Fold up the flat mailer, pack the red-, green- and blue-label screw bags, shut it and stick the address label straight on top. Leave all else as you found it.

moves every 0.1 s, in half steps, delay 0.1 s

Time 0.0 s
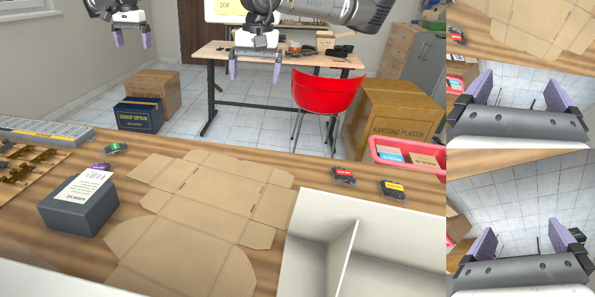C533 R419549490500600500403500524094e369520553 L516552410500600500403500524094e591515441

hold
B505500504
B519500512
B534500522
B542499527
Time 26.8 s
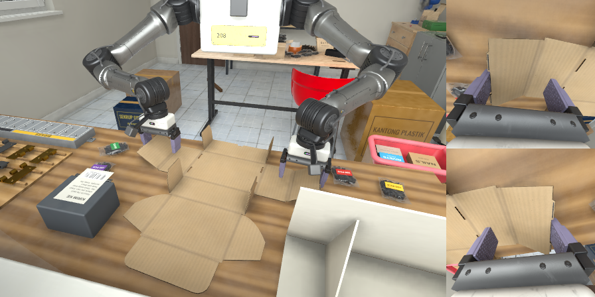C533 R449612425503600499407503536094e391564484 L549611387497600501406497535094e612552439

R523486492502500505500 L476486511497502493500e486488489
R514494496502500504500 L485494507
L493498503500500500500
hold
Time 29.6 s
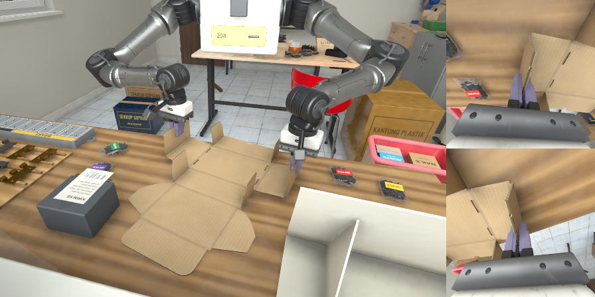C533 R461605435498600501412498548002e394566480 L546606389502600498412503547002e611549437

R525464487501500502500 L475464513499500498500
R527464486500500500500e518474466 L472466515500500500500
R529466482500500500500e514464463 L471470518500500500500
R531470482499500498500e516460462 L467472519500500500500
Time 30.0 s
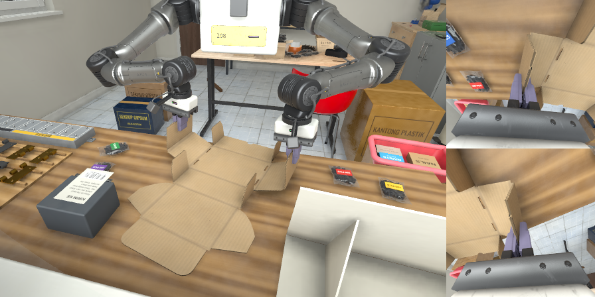C533 R464599433493600504413492548003e398562474 L543598390507600496412509547003e609546435

R534476483499500498500e518456461 L465478520501500502500
R534480483499500498500e518460466 L463482521501500502500
R528488485499500498500e516470473 L469490518501500502500
R521496488e511482484 L475496513
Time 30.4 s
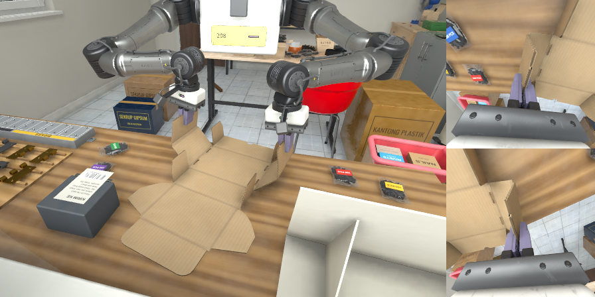C533 R469592430489599506413488547003e402553465 L538592393511599494413513547003e605543433

R515502493e504492494 L484504509
R507506497
hold
hold
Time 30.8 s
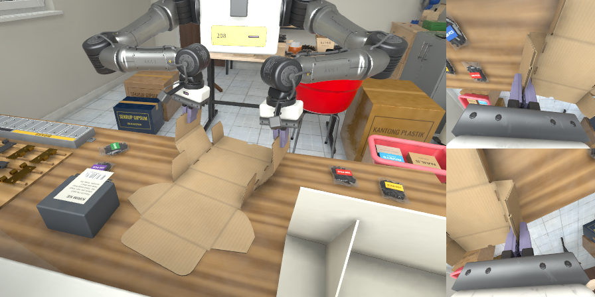C533 R472590429489599507413487547003e404549463 L535590394512599493413514547003e604542432

R502508499498500495540 L494510505502500505540
R501508497498500495540 L495508502502500505540
R497508499498500495540 L496508502502500505540
R495506498498500495540 L499508498502500505540
R491500500498500496540 L506500495502498504539
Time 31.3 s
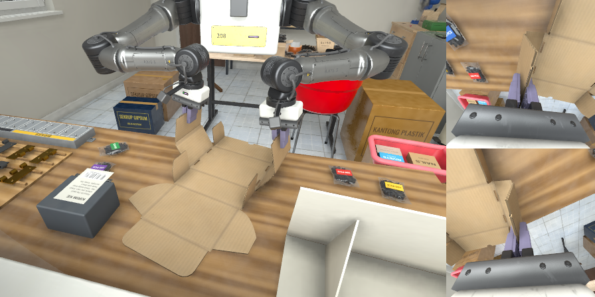C533 R471591429490599506413488547003e403549463 L535591394511599494413512548011e604543432

R488494503498500495534 L509496491502498504500
R476488511493500490500 L517492488504500509500
R467482519489500485500 L524488485508500512500
R489484525487500490500 L527482486506500513500
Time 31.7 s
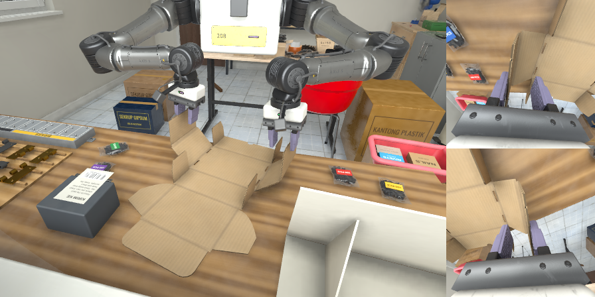C533 R468590430494600503412493548039e399549467 L537590393507600496412508547047e606543433

R525494526484500503500 L517480490500500511500
R567514531473500512500 L482504508486500513500e514502507
R590534539461500520500 L443536530474500516500
R593546555445502525500e592518441 L427562542472502515500
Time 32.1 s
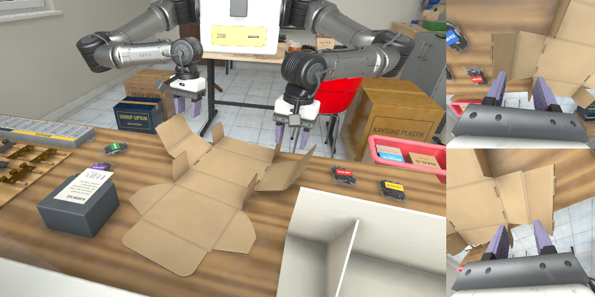C533 R473588435494599489412500548046e398551468 L539588391498600494412501547050e611542435

R581550564435504527500e609494429 L433572537475500513500
R566548558436502524500e628482429 L462572519484500509500
R554548546445502518500e632490443 L489562505
R532550527464502512500e594506471 L501538497
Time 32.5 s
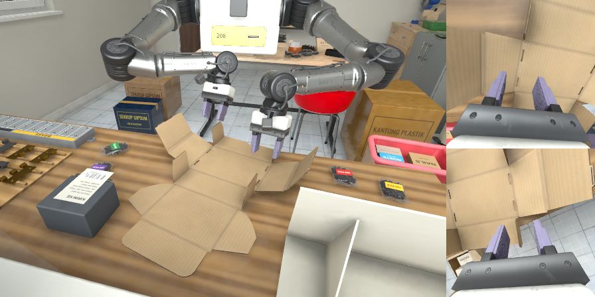C533 R490599448476583449412505548046e422551454 L526602398488597477412501547050e608552437

R511550510483500506500e544520496
R498540501e511520504
R497528497e500514504
hold
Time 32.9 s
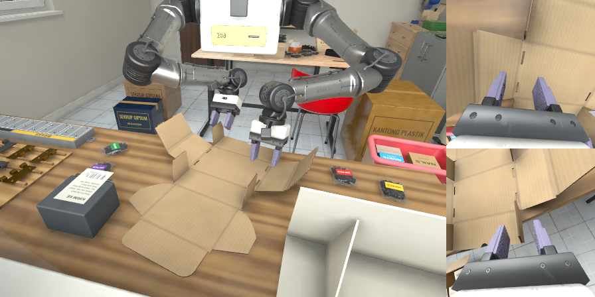C533 R494609451472570435412509547046e435554450 L526607398488597477412501548050e607554437

hold
R500500500
hold
hold
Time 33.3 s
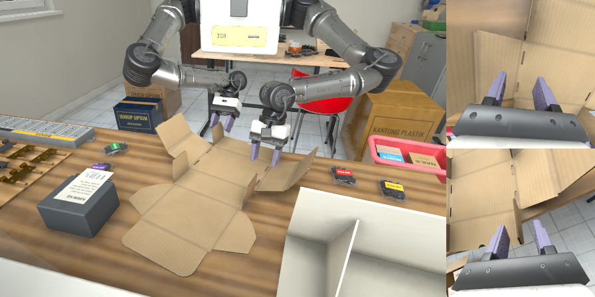C533 R494610451472571435412509547046e435555451 L526607398488597477412501548050e607554437

hold
R500500500500500500460
R500500500500500500460
R500500500500500500460
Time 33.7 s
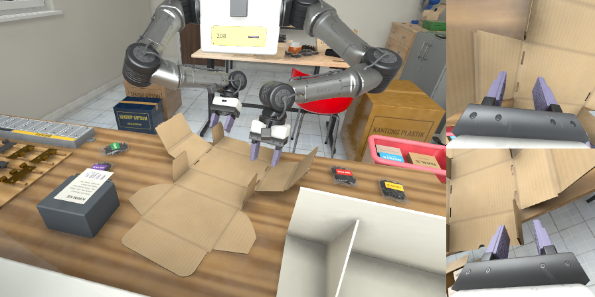C533 R494610451472571435412509547046e435555451 L526607398488597477412501548050e607554437

R500500500500500500460
hold
hold
hold
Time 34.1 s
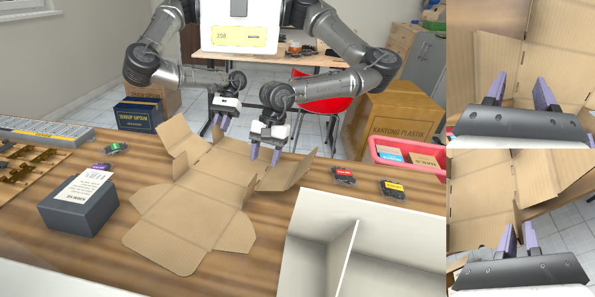C533 R494610451472571435412509547014e435555451 L526607398488597477412501548050e607554437

hold
hold
hold
hold
R498498496507500497500
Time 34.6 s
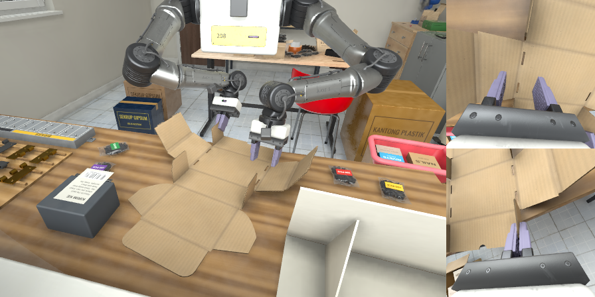C533 R494610451472571435412509547002e435555451 L526607398488597477412501548050e607554437

R499494492515500493500
R496490486527500486500 L500500500
R494486481539500478500e437470511
R489482476548500474500
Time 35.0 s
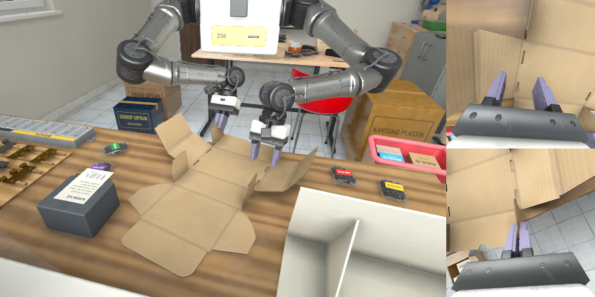C533 R494608449478581446413508548002e429553451 L526607398488597477412501548050e608554437

R486484473554500474500
R486486473557498475500
R487488471557498475500
R487494471557498475500
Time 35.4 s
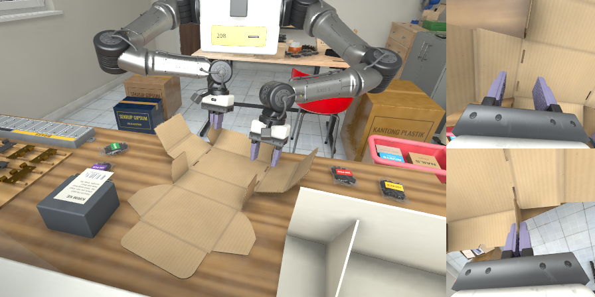C533 R491605444495598481413505550002e414547456 L526607398488597477412501548050e608554437

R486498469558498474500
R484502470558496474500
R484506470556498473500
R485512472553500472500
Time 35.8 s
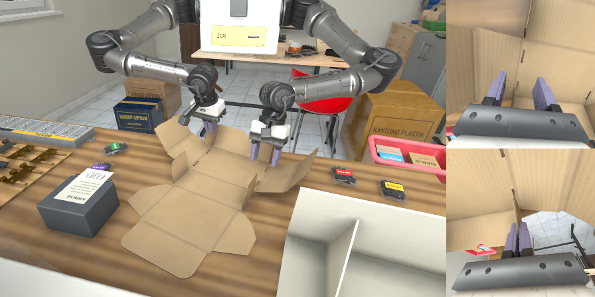C533 R488604437514596523413501549002e408547459 L526607398488597477412501548050e608554437

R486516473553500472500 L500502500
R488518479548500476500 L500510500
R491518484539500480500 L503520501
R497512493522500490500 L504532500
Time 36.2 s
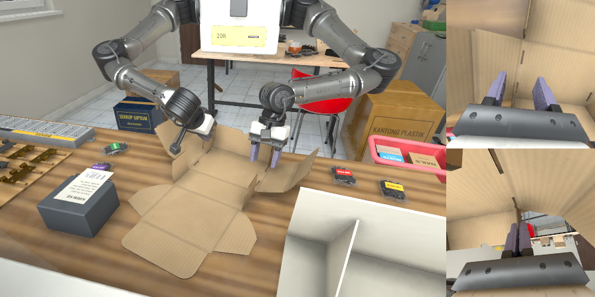C533 R485606431532576556413501549002e411554460 L526608398488597477412501548050e607554438

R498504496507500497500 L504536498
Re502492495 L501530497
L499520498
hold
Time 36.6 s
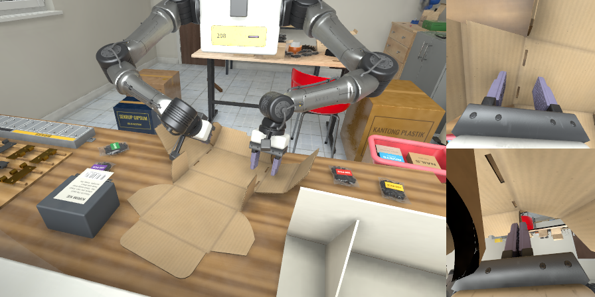C533 R485607430535571561413501549002e413556460 L526615398488597477412500548050e607557439

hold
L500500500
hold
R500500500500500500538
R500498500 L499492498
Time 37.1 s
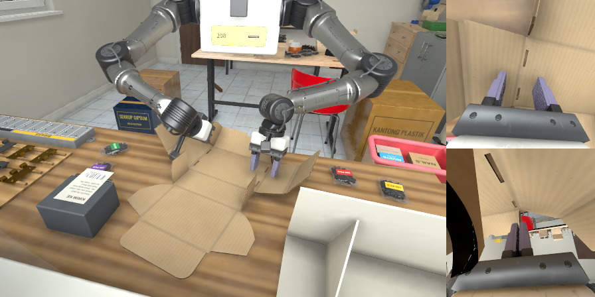C533 R485607430535571561413500549002e413556460 L527616397488597477412501548050e607558439

L499480498
R500500500497500503500 L500468496
R502502504492500506500 L501464493
R508504514473500514500 L499468494500502500500
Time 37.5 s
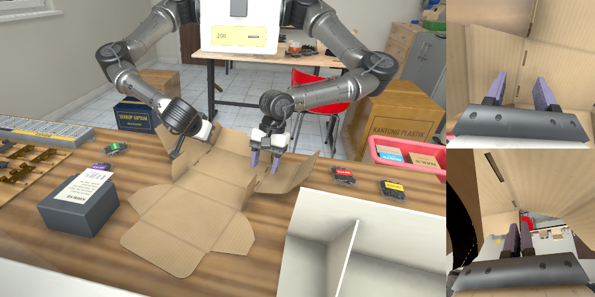C533 R485607430534572560413500549010e413556460 L526612397488597477412501548050e607556438

R512508523454502525500 L498480496
R515510528443502530500 L500492500
R518508531438502532500
R519504529440502531500
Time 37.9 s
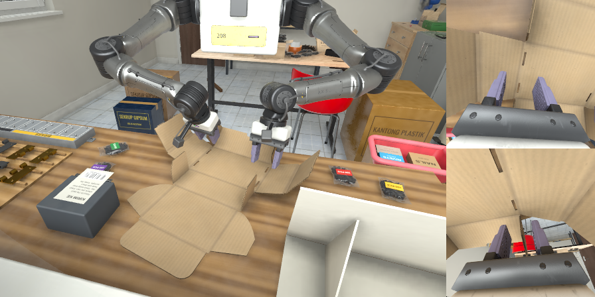C533 R487608435521591536413500550040e409551460 L526607396488597477412501548050e607554437

R518502525445502529500 L500500500
R512502517457502521500
R508502512473502512500
R502500505487502506500
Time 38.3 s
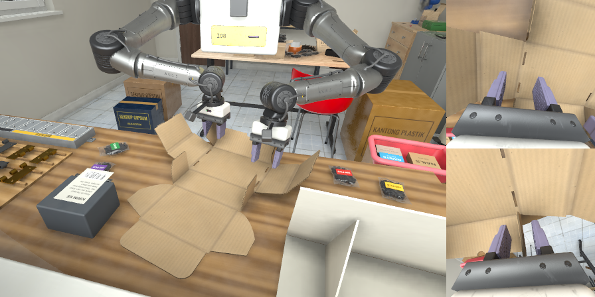C533 R490609440501600497414503550040e411547457 L526607396488597477412501548050e607554437

hold
hold
hold
hold
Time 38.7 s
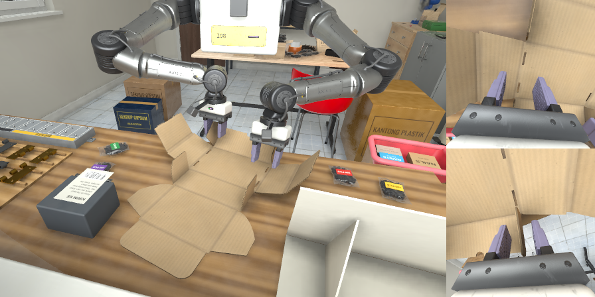C533 R491609441499600491414504551040e412547457 L526607396488597477412501548050e607554437

R500500500500500500460
hold
hold
hold
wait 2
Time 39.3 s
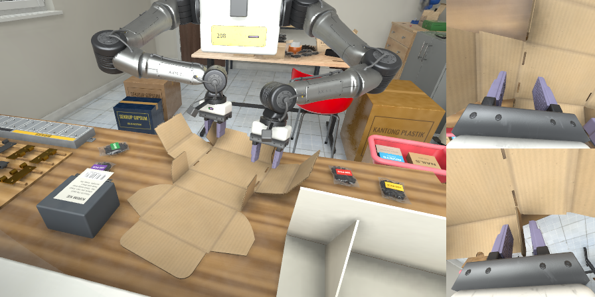C533 R491609441499600491414504551028e412547457 L526607396488597477412501548050e607554437

hold
hold
hold
hold
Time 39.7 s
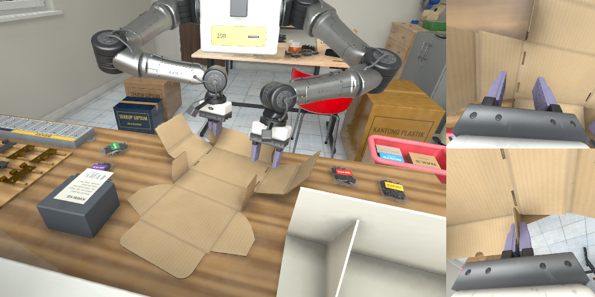C533 R491609441499600491414504551002e412547457 L526607396488597477412501548050e607554437

hold
R498500496507500497500
R497500493516500493500
R493500490531498486500
R491500484541498479500
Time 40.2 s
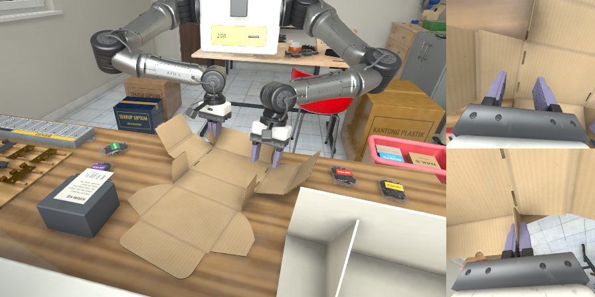C533 R491609440501600496414503551002e411547457 L526607396488597477412501548050e607554437

R489502481550500475500
R488504479556500473500
R488508477557500470500
R488510479557500470500
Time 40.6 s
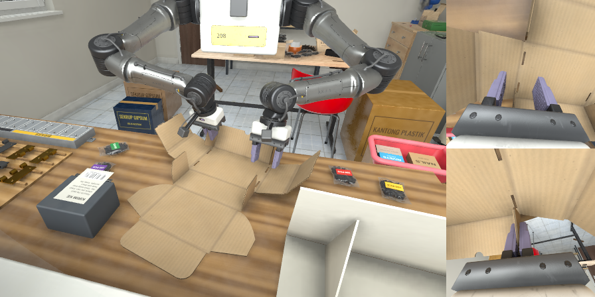C533 R488609436519593532413501550002e409550460 L526607396488597477412501548050e607554437

R490512483551500473500
R494512487541500479500 L500502500
R497508493523500488500 L500510500
R501504497509500496500 L501520502
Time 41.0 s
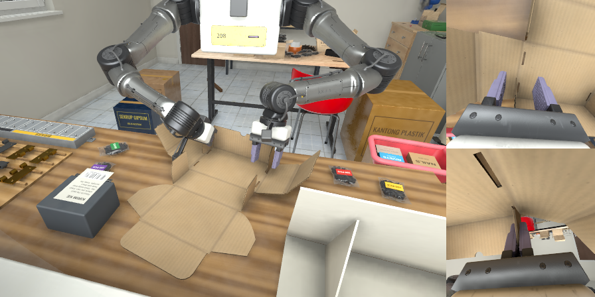C533 R486611432536569562413500550002e414559460 L526607396488597477412501548050e607554437

R501502502 L501530502
L500534500
L500528500
L500518500
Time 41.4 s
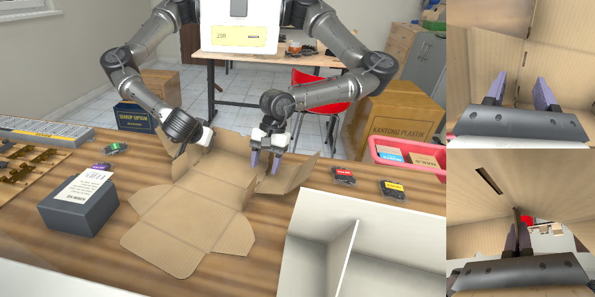C533 R486611432537566565413500550002e415560460 L526613396488597477412501548050e606557438

L501510502
hold
hold
R500500500499500503540
R500500500499500503540
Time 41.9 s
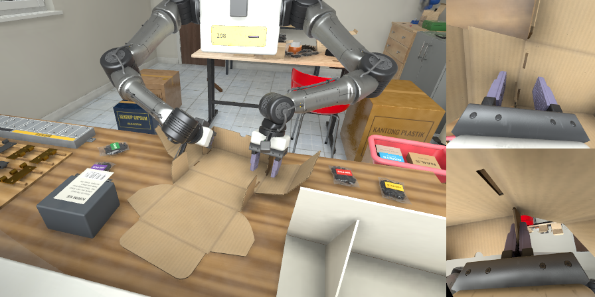C533 R486611432538566565413500550002e416560460 L526614396488597477412501548050e606558438

R498500501499500503540
R498500501498500501540
R499498498e498490496
R498494496
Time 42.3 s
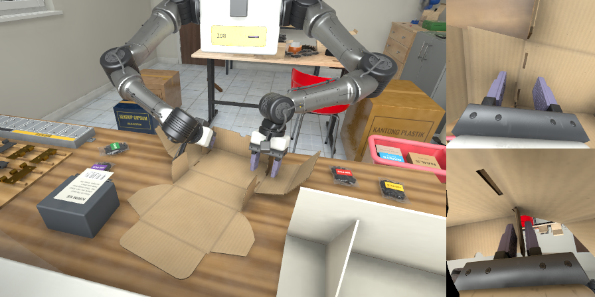C533 R486611431537566565413500550022e415560460 L526614396488597477412501548050e606558438

R490478483
R481460467
R472450453498500501500
R466454443495500502500
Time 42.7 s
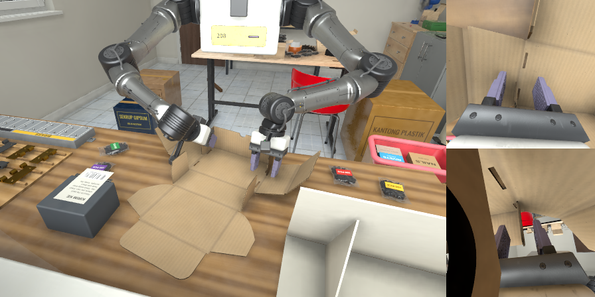C533 R484606427537567565413500550044e415556458 L526614396488597477412501548050e606558438

R459470428484500503500
R452488418476500504500
R449504415474500505500
R452516416474500505500e527476481
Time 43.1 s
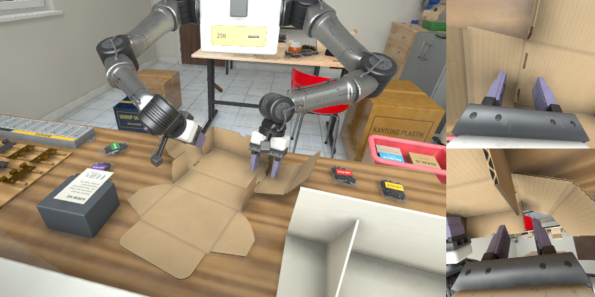C533 R475599412536574557413503550044e417550455 L526614396488597477412501548050e606558438

R461530432480498505500
R471536450488498503500
R480542465495500502500
R486540473 L502508504
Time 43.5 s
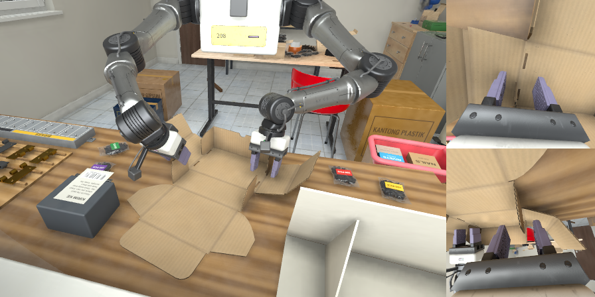C533 R466604397533582547413508548044e425547451 L526614396488597477412501548050e606558438

R490532483
R493520490
R497510497
hold
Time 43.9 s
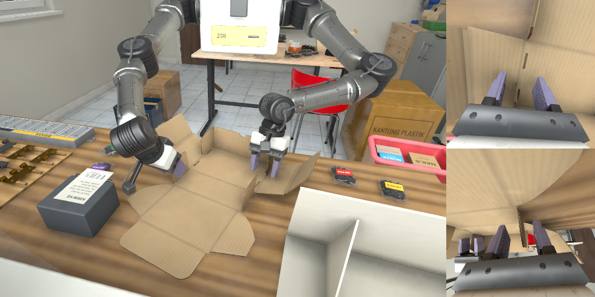C533 R464610392533583546413508549044e435550449 L526614396488597477412501548050e606558438

hold
hold
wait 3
R500502504
hold
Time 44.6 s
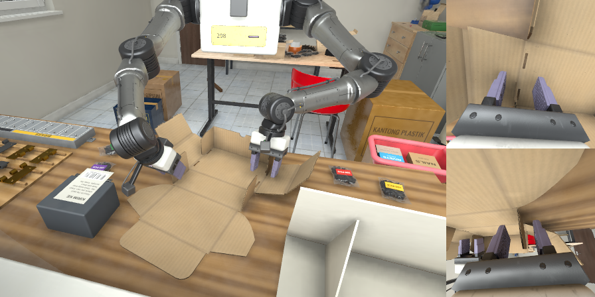C533 R464611392533583545413508549044e435550449 L526614396488597477412501548050e606558438

hold
hold
R501500502500500500460
R501500502500500500460
R501500502500500500460
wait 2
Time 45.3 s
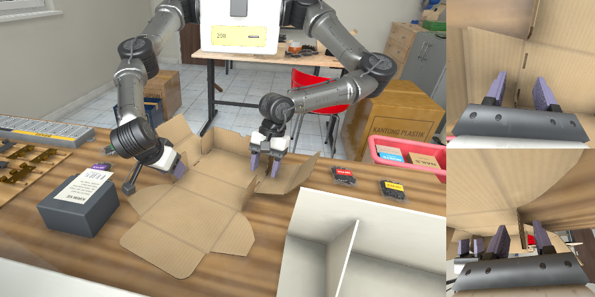C533 R464611393533583545413508549044e435550449 L526614396488597477412501548050e606558438

R501500502500500500463
hold
hold
R498502501
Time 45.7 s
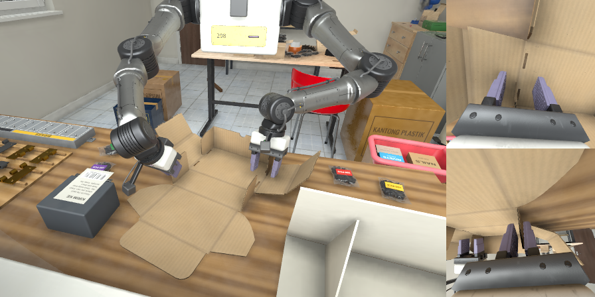C533 R464611393533583545413508549010e434550449 L526614396488597477412501548050e606558438

hold
R499500503496500502500
R502496504491500504500
R503490507481500511500
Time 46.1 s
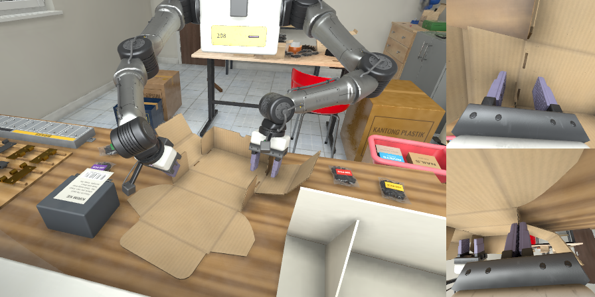C533 R464611393533583545413508549002e433550449 L526614396488597477412501548050e606558438

R506484513471500518500
R508480518461498520500
R511478524451498522500
R511478530445496520500e425460527
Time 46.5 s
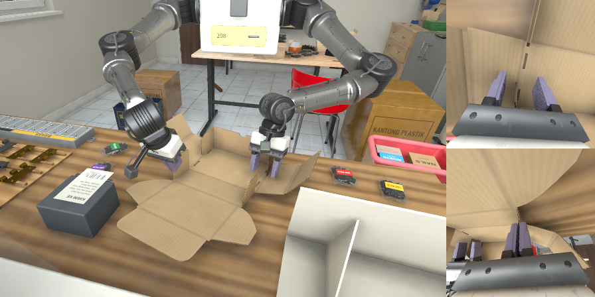C533 R465607395522594526412508547002e418546453 L526614396488597477413501548050e606558438

R510482533444492516500
R511486534444488516500
R514488535444486516500
R515494537445484518500
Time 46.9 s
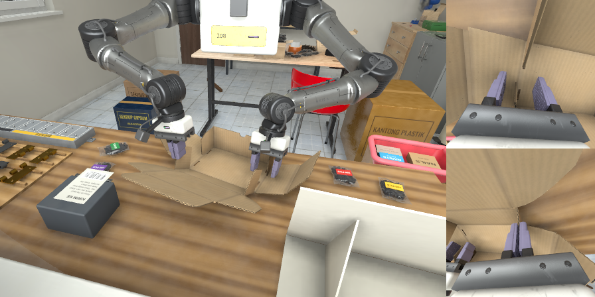C533 R467603400509599486409513539002e403539460 L526614396488597477413501549050e606558438

R516498537446486522500
R518502536448490526500
R520508535449494527500
R519512533454500529500e529532487
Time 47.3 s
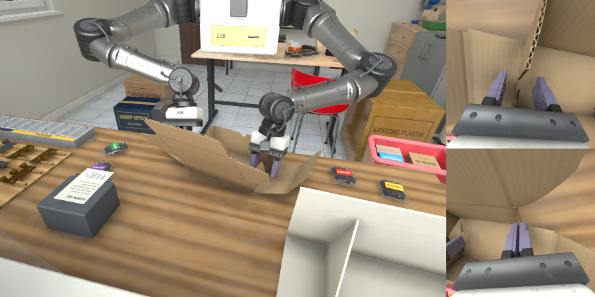C533 R470601408497585448404512525002e399540463 L526614396488597478413501549050e606558438

R519514527461508526500e545532478
R519514518474518520500e551538477
R516514511485524515500e556536477
R513512505492524510500
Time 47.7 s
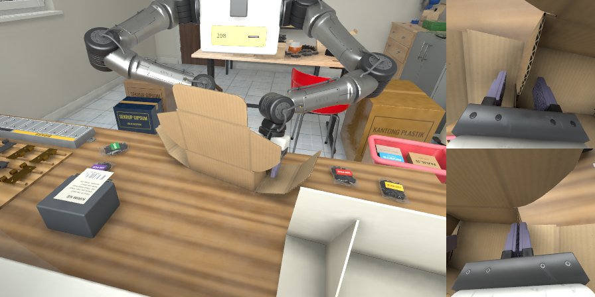C533 R474602413480563425404503529002e407547460 L526614396488597478413501548050e606558438

R511510504496518506500
R505510502500512504500
hold
R501508502
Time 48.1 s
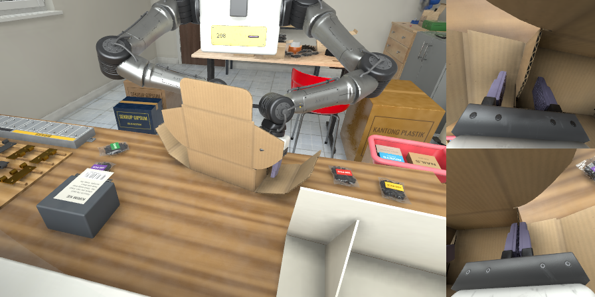C533 R476603414466557425409501542002e414551457 L526614395488597477413501548050e606558438

hold
hold
R502508504 L502508505499500503460
R503506507 L502508505499500503460
L502510505500500500460
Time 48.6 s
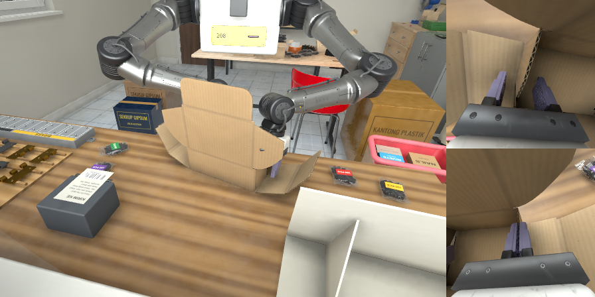C533 R476603414465557426409501542002e415552457 L526614395488597477413500549050e606558438

L502510505500500500460
L502510505498500501460
hold
hold
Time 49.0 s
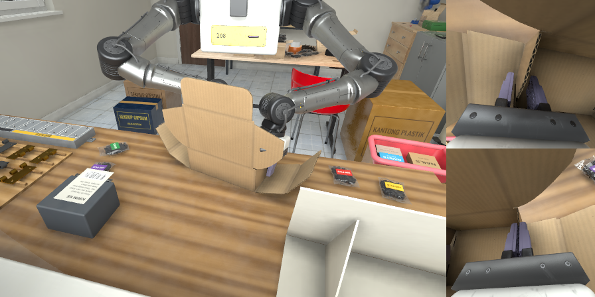C533 R476603414465557425409501542002e415552457 L526614395488597478413500549022e606558438

hold
hold
hold
hold
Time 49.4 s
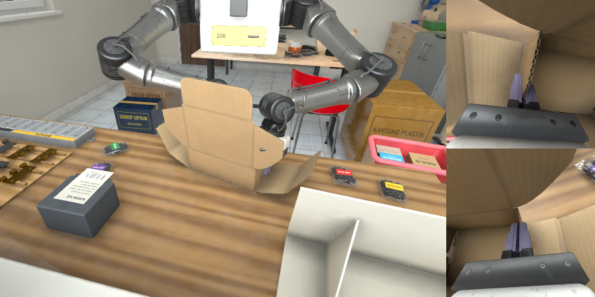C533 R476603414465557426410501543002e415552457 L526614395488597478413500549003e606558438

R502506505503500501540
R502504505503500501540
R502504505503500501540
R502504505503500501540
R502498505503500501538
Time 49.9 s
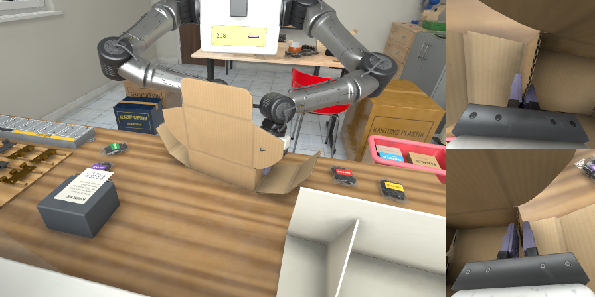C533 R476603415465557426409500542016e415552457 L526614395487597478413500549003e606558438

R503488512
R507468525505500498500
R506454539515502493500e488476497
R491456543539504480500e461470511
